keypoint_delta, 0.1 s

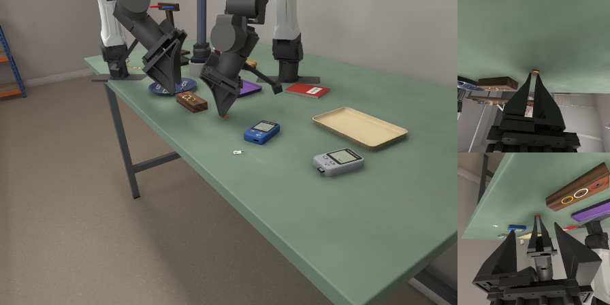R -144 237 742, 63 77 -5, 4 4 100, 75. L -30 311 740, -54 84 2, -3 1 -100, 11. Camera 326, -3 50 86, 100 5 0

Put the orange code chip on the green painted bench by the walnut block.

R500500500500500500500500500 L500502499497498506498498497
